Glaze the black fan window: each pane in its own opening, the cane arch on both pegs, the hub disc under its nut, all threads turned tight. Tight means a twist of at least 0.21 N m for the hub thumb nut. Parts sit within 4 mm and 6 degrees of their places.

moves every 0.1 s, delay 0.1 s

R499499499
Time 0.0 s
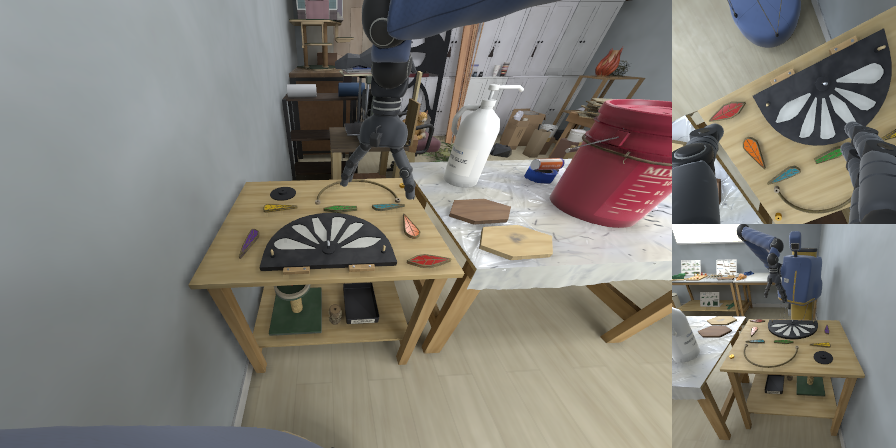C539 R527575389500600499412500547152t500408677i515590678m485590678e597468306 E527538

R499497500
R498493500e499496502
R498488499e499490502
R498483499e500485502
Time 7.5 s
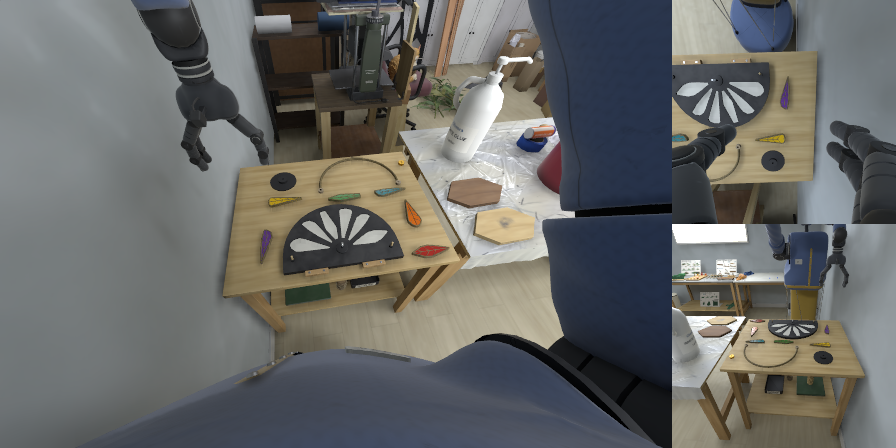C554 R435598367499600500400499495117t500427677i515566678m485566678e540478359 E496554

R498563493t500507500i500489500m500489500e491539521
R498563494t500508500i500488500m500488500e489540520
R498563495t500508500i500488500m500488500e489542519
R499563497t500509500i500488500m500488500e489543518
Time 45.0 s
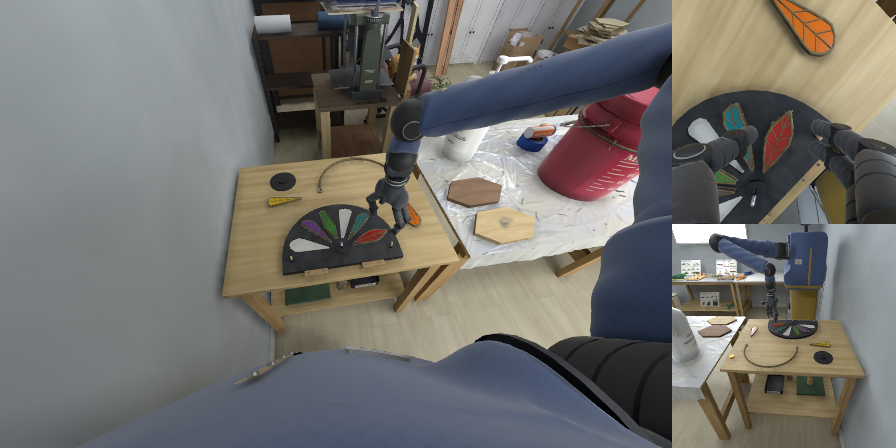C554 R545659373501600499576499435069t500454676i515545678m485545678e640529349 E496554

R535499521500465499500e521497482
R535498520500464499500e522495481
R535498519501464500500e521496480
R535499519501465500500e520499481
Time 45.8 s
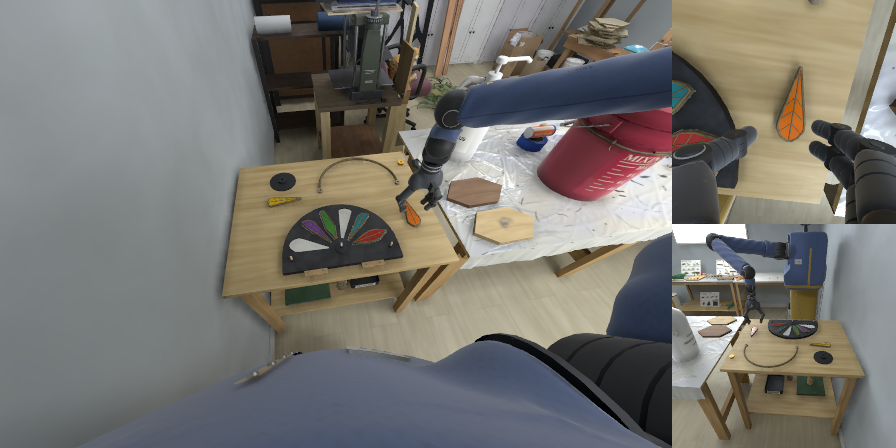C554 R575665390501600500595499531069t500454676i515545678m485545678e654533336 E496554

R500514500e502515501
R498503498501500500500
hold
R499498499500500500500
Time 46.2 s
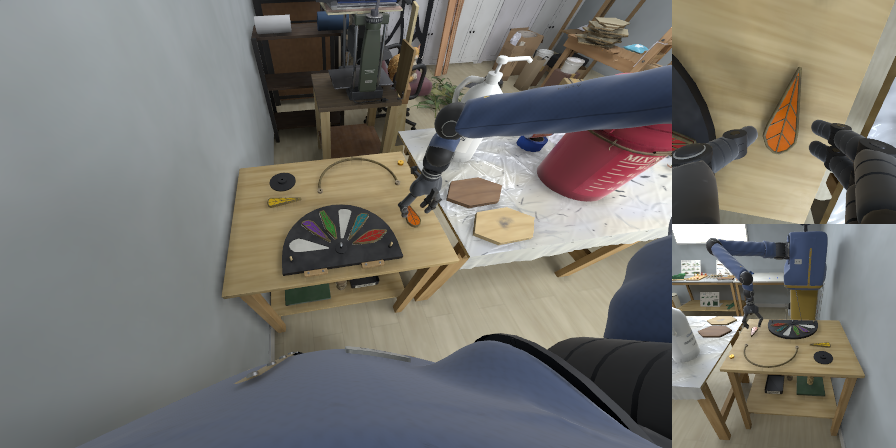C554 R575671390502600501594498534069t500454676i515545678m485545678e655536336 E496554

hold
Rt500502500i500498500m500498500
R499505499t500504500i500497500m500497500
R498512498t500502500i500499500m500498500
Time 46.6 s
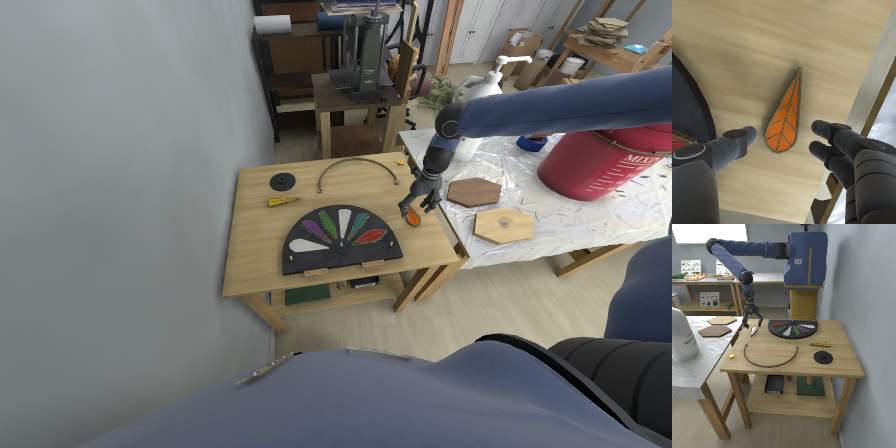C554 R576671390502600501594498534068t500454676i515545678m485545678e654537337 E496554

R498516498t500505500i500496500m500496500
R499516498t500512498i500491499m500491499
R499510498t500502500i500499500m500499500
Rt500497500m500501500
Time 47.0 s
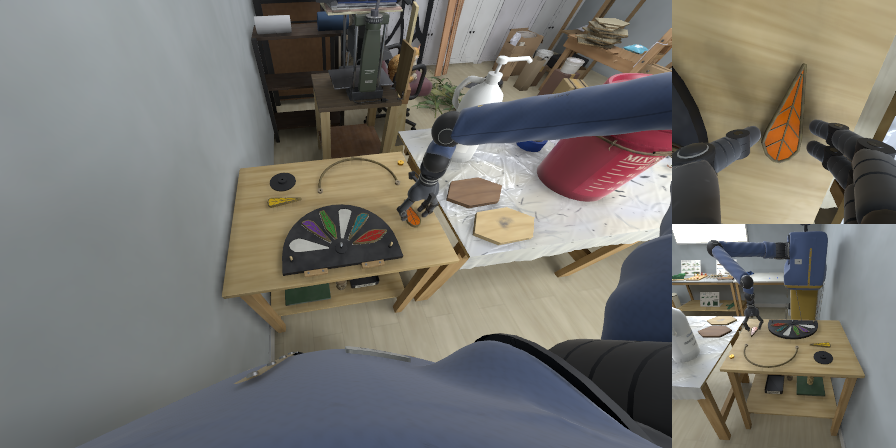C554 R575678390502600500594498534053t500463676i515539677m485539678e653541338 E496554

Rt500493501
Rt500495501
Rt500502500i500498500m500498500
R499499500t500505500i500495500m500495500
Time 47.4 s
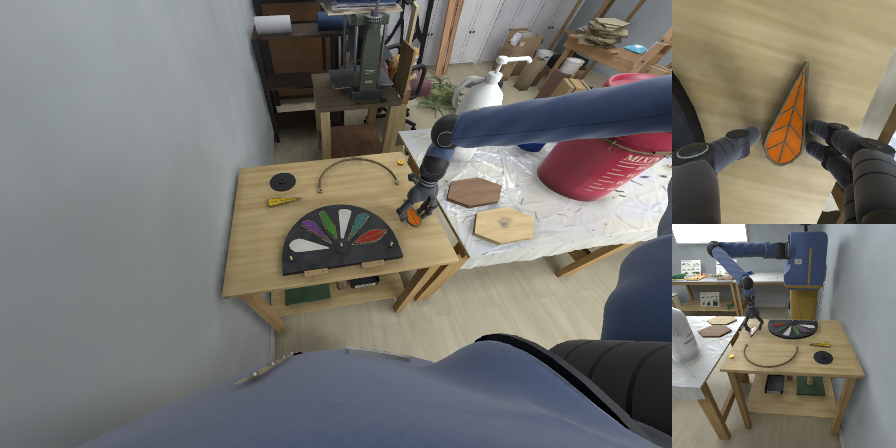C554 R575678390502600501594498534061t500457677i515541678m485541678e654541338 E496554

hold
Rt500505500i500495500m500495500
Rt500505500i500495500m500495500
Rt500505500m500495500
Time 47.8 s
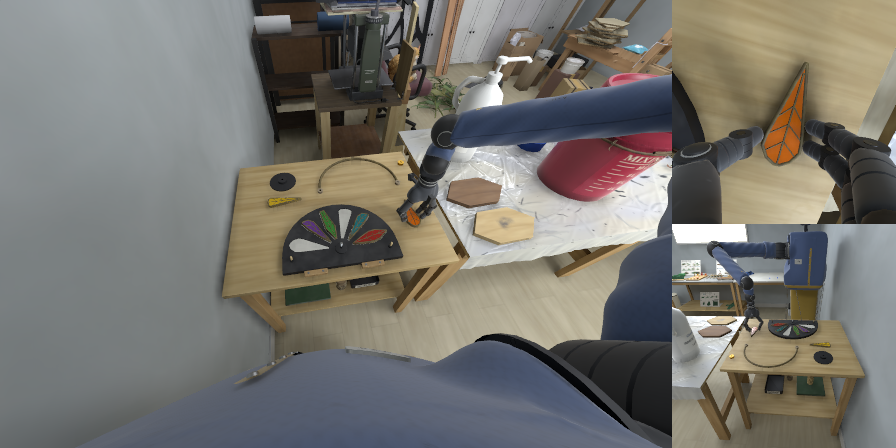C554 R575678390501600500594499534051t500462677i515536678m485535678e654541338 E496554

Rt500502500i500499500m500499500
R500500499t500510498i500494499m500493499
Rt500518495i500487497m500487497
Rt500523493i500484496m500483495
hold
Rt500522494i500484496m500482496
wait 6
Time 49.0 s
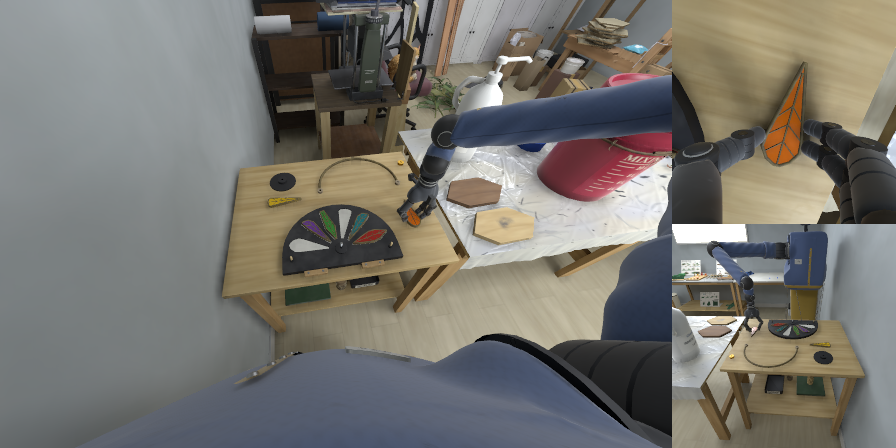C554 R575679390501600500594499534047t500464676i515534678m485534678e654541338 E496554

R499486499
R496471498500502499500
R485458494500507499500e497480500
R472454490500513500500e491478505
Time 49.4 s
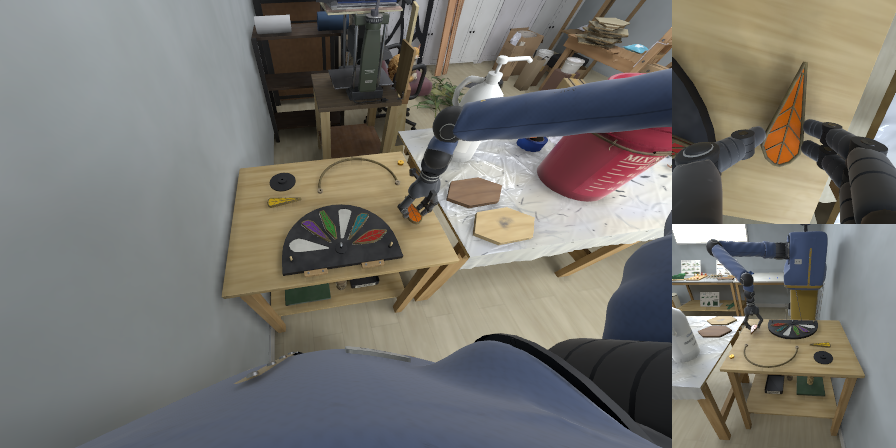C554 R573668389502600501596498529047t500464676i515534678m485534678e653536337 E496554

R457467486500520500500e482486515
R446485483499525500500e470495527
R442496481499528500500e463502532
R440498481499529500500e461502532
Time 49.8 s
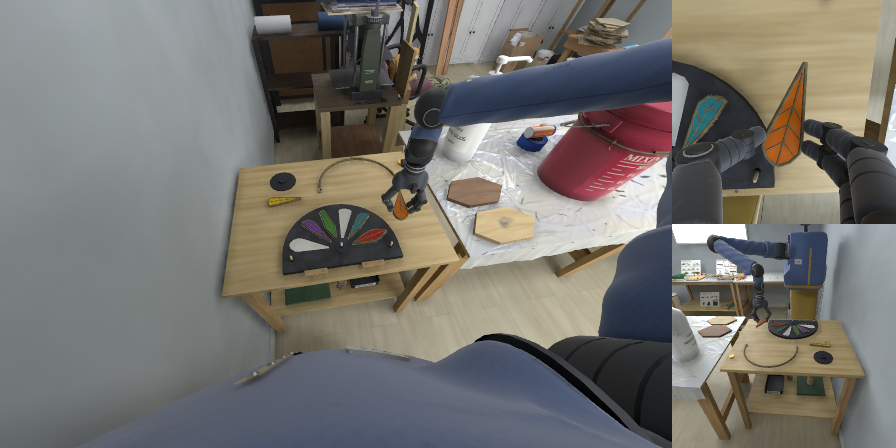C554 R552659383502600500600498494047t500464676i515534678m485534678e642531348 E496554

R441499480499529500500
R441498480500528501500
R441498480500528501500
R441499481500529500500e452506528
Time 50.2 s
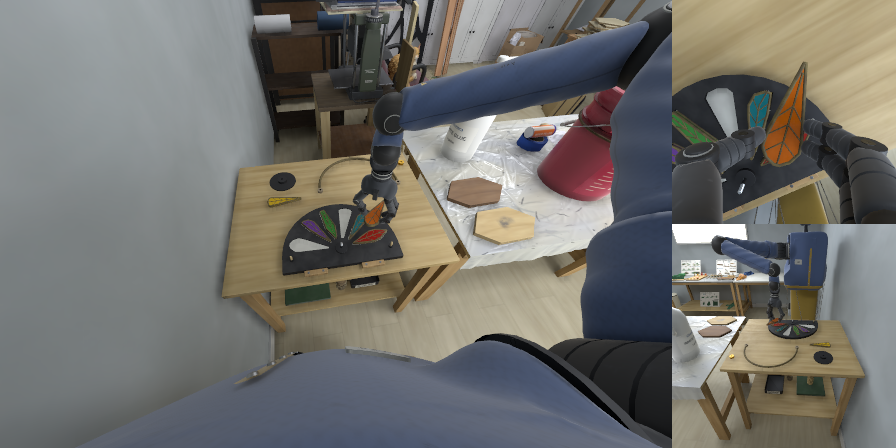C554 R526659375502600499588498452047t500464676i515534678m485534678e622533362 E496554

R441499481500529500500e450505526
R441499480500529501500e452508522
R442499480500529501500e451510520
R442498481499528501500e450510518
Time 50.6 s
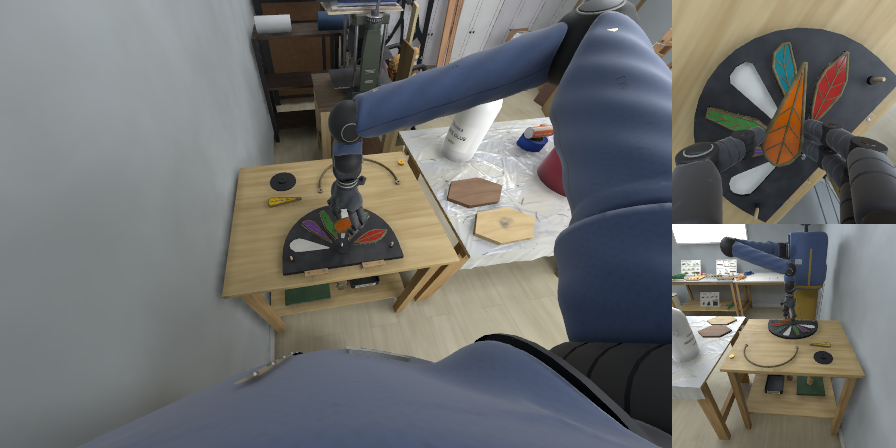C554 R501659367502600499558498419047t500464676i515534678m485534678e599536373 E496554

R443499482499528501500e449509515
R444500482500527500500e444495512
R447506482500526500500e443495509
R453513484500523501500e454510507
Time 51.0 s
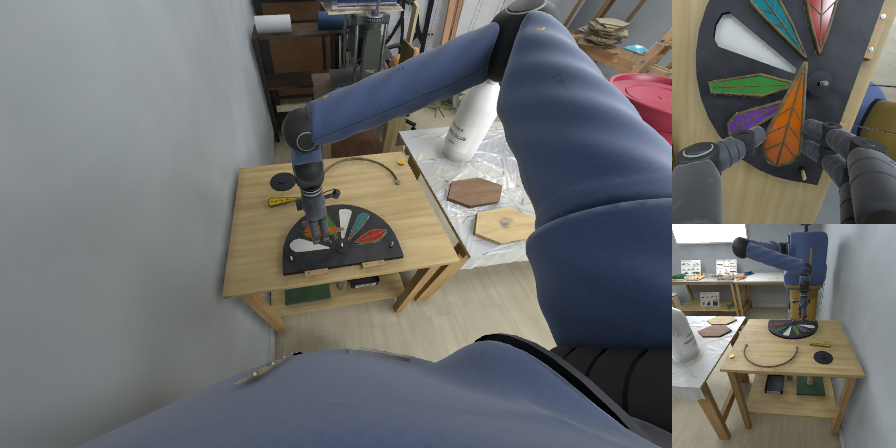C554 R476660360501600498521498402047t500464676i515534678m485534678e573535379 E496554

R471521489500514501500e473521505
R489523496500506501500
R499516499
hold
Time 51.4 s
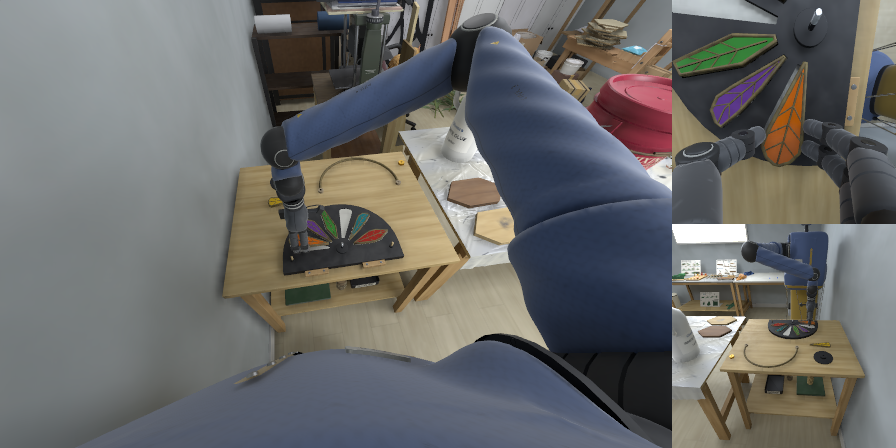C554 R469669358500600498507498400047t500464676i515534678m485534678e565543380 E496554

hold
hold
R498503500
R499507500
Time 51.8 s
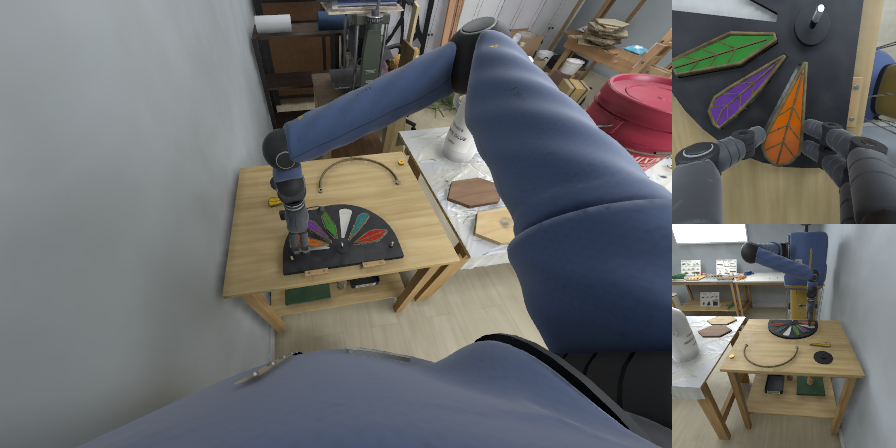C554 R469670358500600498507498400047t500464676i515534678m485534678e565543381 E496554

R499509500
R499507500
R499503499
hold
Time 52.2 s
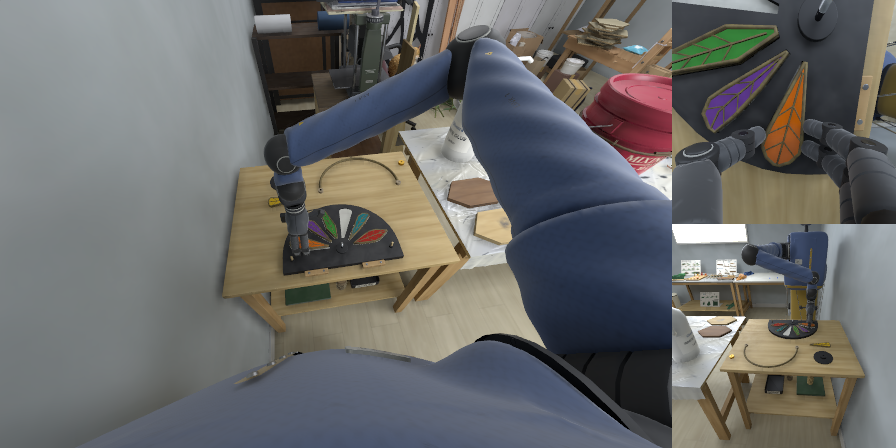C554 R469673358500600498507498400047t500464676i515534678m485534678e565546381 E496554

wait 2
Rt500516496i500488497m500486496
Rt500506499i500496499m500495499
Rt500499500i500501500m500501500
Rt500498500i500502500m500502500
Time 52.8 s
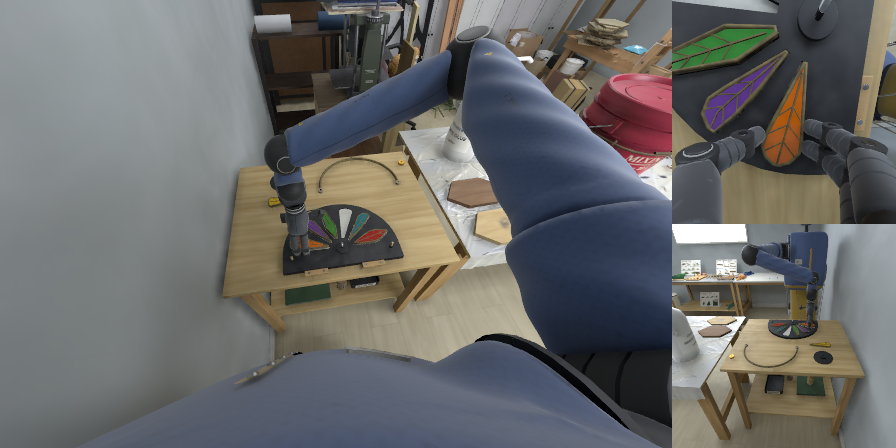C554 R469673358500600498507498400049t500463676i515534678m485535678e565546381 E496554

Rt500498500i500503500m500503500
Ri500502500m500502500
Rm500502500
Ri500501500
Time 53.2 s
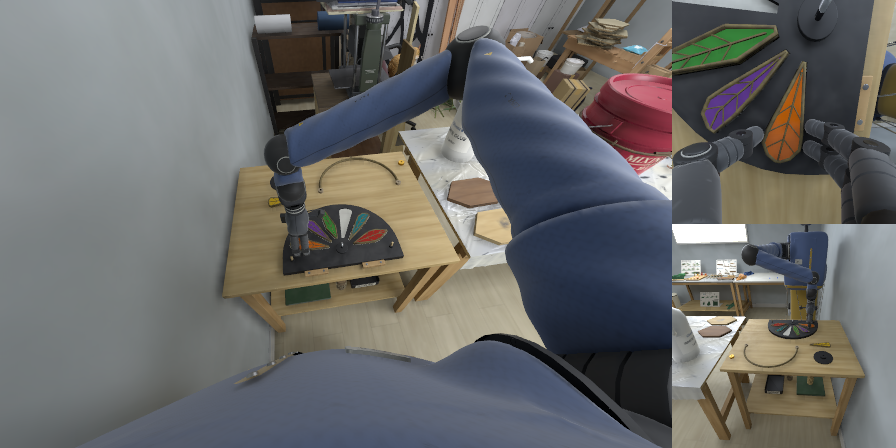C554 R469673358500600498507498400054t500461676i515537678m485538678e565546381 E496554

Rt500499500
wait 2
R499485499
R498471503
R490466517501497500500
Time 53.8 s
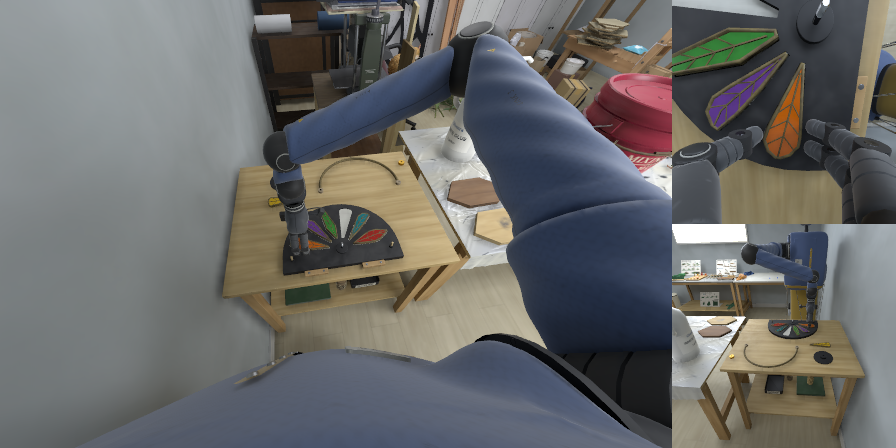C554 R468667359500600498508498400055t500461676i515538678m485538678e566542380 E496554

R482470532500495499500e489472498
R475481546500494499500e477465497
R471493553500493500500e471475497
R470498556500493500500e472492499
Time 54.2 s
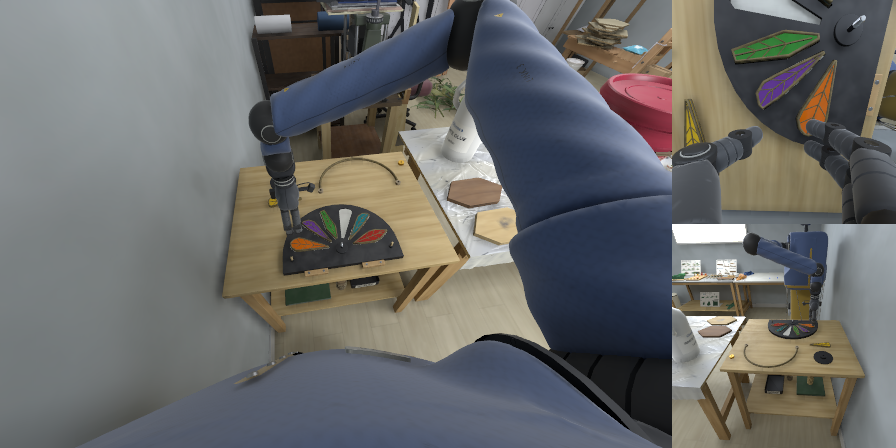C554 R459659378500600498517498401055t500461676i515538678m485538678e557529380 E496554

R471499556501493500500e470499499
R471499555501493500500
R471501554502493501500
R474509550502494501500
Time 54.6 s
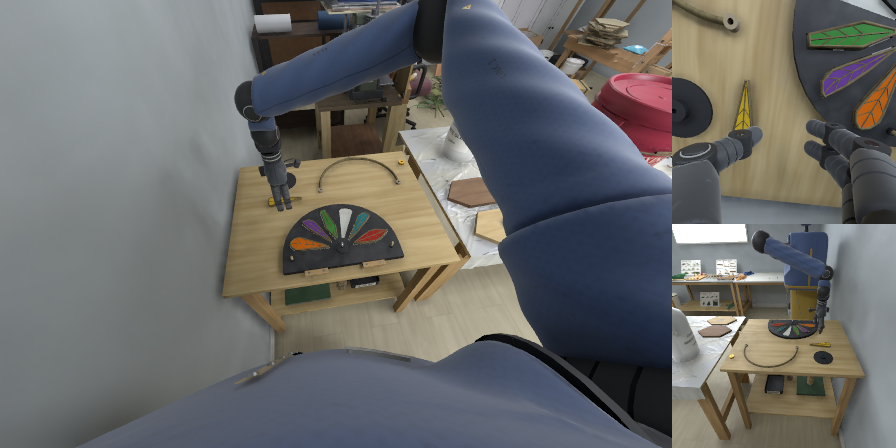C554 R447659403501600497527497404055t500461676i515538678m485538678e542529379 E496554

R478518542502495500500e468526500
R486525525502497500500e479529501
R495525509e490522501
R499516500e498513501
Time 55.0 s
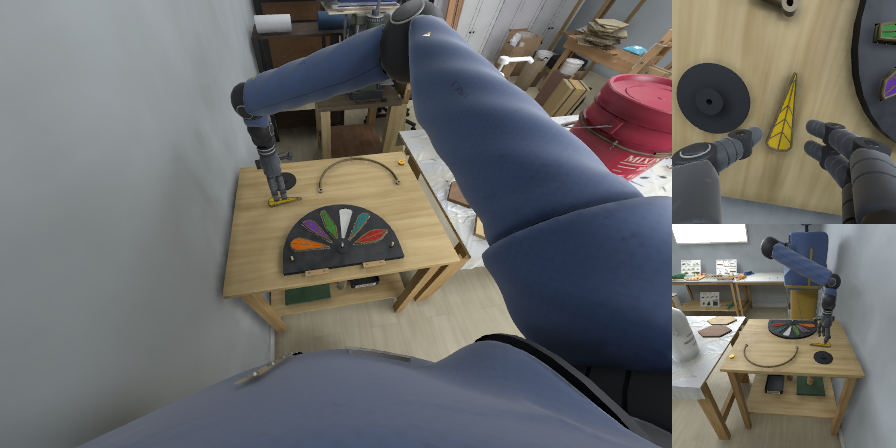C554 R441669415501600497532497405055t500460676i515538678m485538678e533538379 E496554

Re498505500
hold
R500499498
R500500499t500504500i500496500m500496500
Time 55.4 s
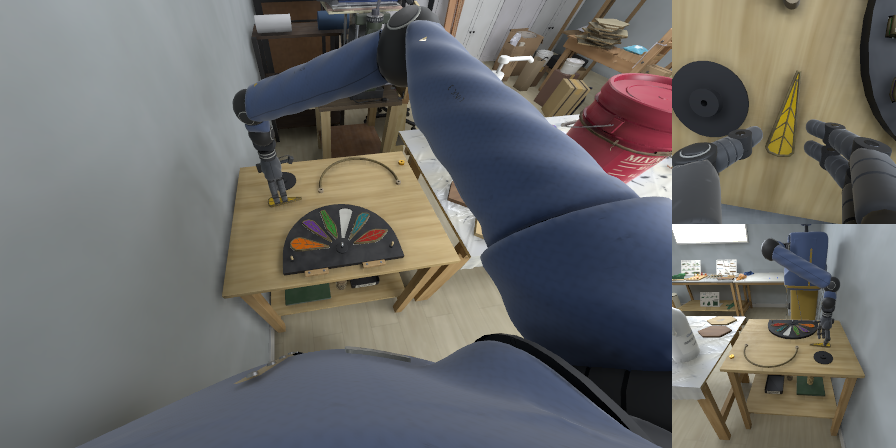C554 R441670415501600499532498405055t500460676i515538678m485538678e533538379 E496554

R500507498t500505499m500496499
R500515496t500503500i500497500m500497500
R500518497t500506499i500496499m500495499
R500515499t500512497i500491498m500490498
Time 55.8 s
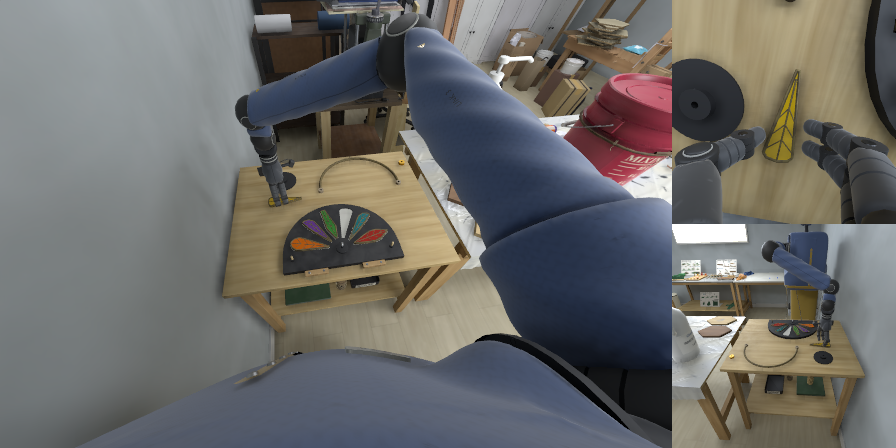C554 R441675414501600498532498405047t500465676i515534678m485535678e532542379 E496554

R499508499t500502500i500498500m500498500
R499502498t500496501i500503501m500502501
R500499498500500500500t500492503m500505502
R500499499m500503501
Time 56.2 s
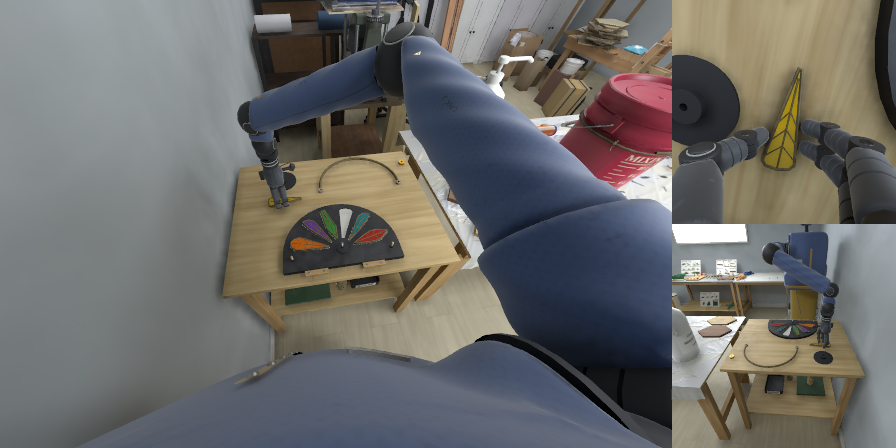C554 R441678414501600498532498405044t500466676i515533678m485533678e532544379 E496554

Rt500503500i500496500m500496500
R499500499t500506500m500494500
hold
Rt500505500i500496500m500494500
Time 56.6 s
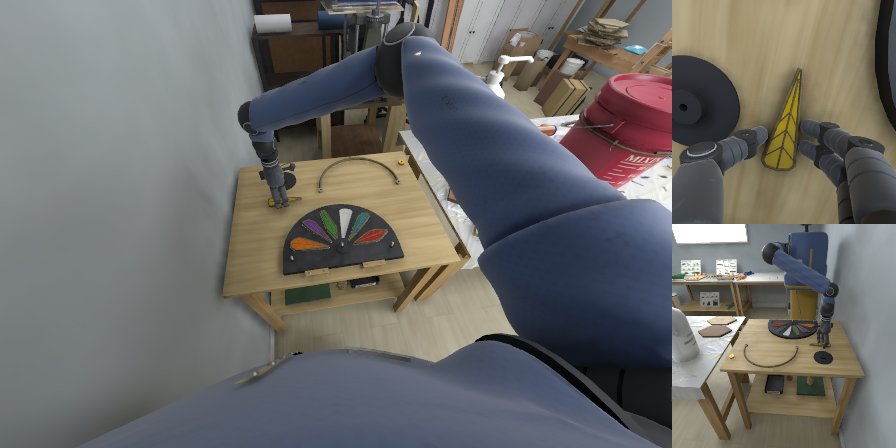C554 R441678414501600499532498405038t500469677i515530678m485529678e532544379 E496554

Rt500506500i500496501m500494500
Rt500501499i500496500m500499499
Rt500502499i500499500m500498499
Rt500510497i500494498m500492497
Rt500518494i500489496m500486496
R500500499t500524492i500484495m500482495
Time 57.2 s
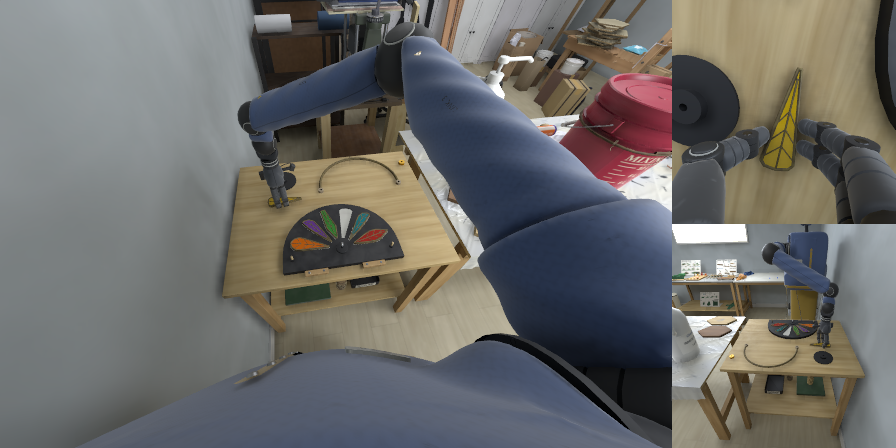C554 R441678414501600499532498405034t500470677i515527678m485527678e532544379 E496554

Rt500522492m500482494
hold
hold
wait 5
R500486499
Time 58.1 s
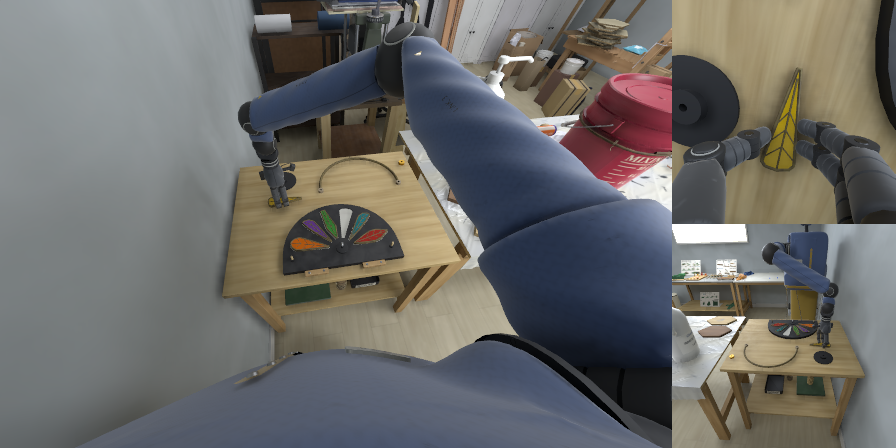C554 R441678414501600499532499405032t500472676i515526678m485527678e532544379 E496554

R503471497500503500500
R515461493500513500500
R529462487499524500500
R543475482499533500500e553496504
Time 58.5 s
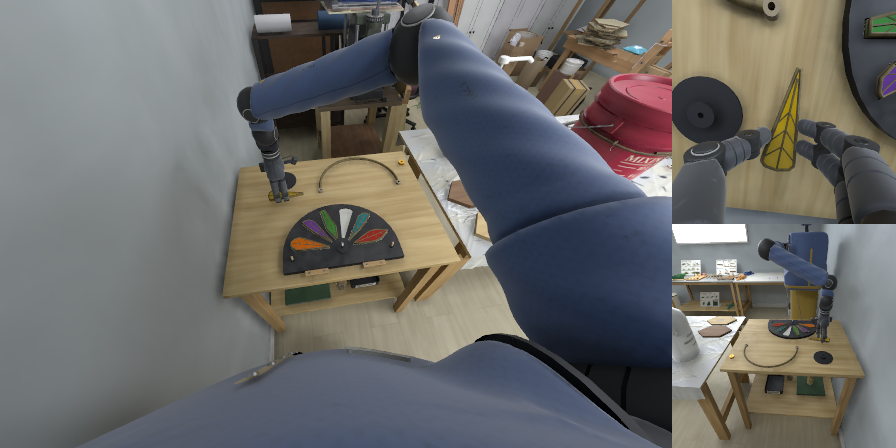C554 R448664411500600499513499401032t500472676i515526678m485527678e544537380 E496554

R551491479499540500500e559507503
R554499479499543500500e562514501
R553500478499543500500e560514497
R553499477499543500500e559513494
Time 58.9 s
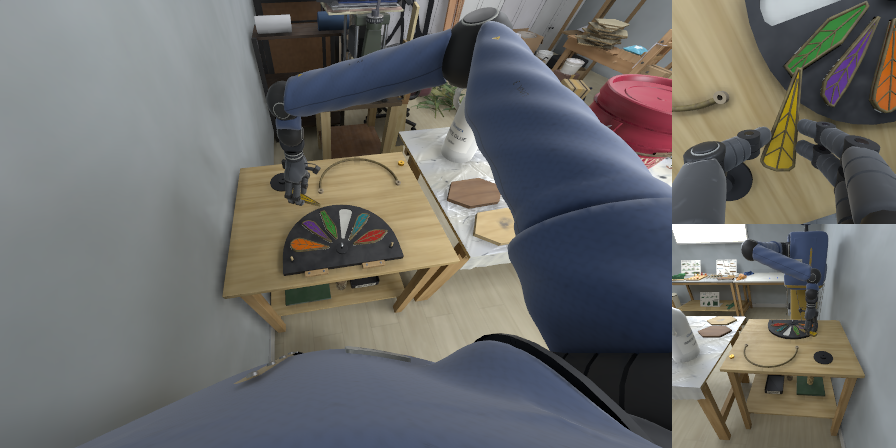C554 R471662402498600500452499412032t500472676i515526678m485527678e571540379 E496554

R553499477498543500500e558510491
R553498478498543500500e551495489
R553501478499543499500e546484487
R551500479499542500500e544484485
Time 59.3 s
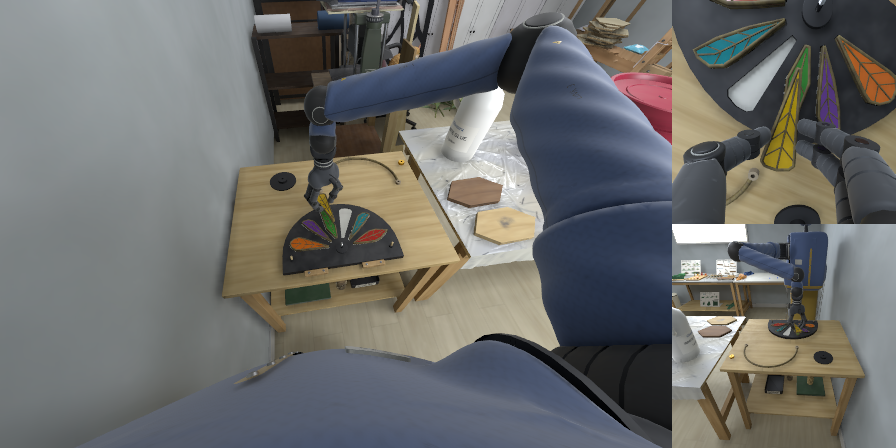C554 R494662392498600500408498460032t500472676i515526678m485527678e594538374 E496554

R547506480499538500500e546500484
R530513488499524500500e530511490
R512521494499510499500
R500514499
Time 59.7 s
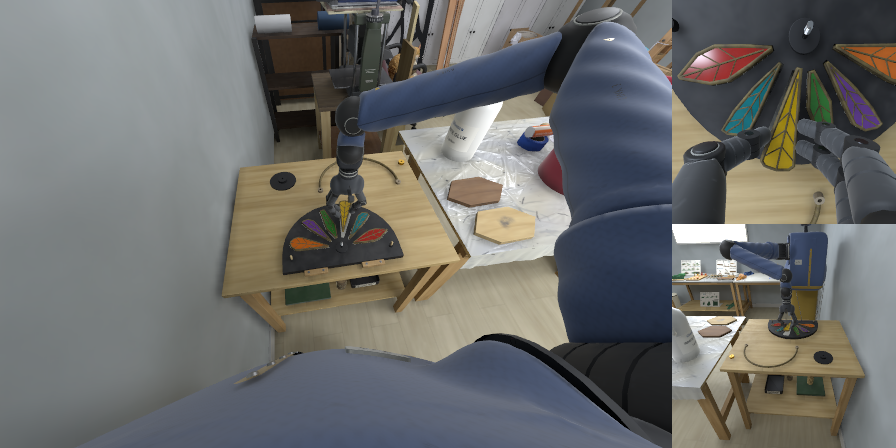C554 R507667387498600501400498497032t500472676i515526678m485527678e606540370 E496554

hold
hold
hold
hold
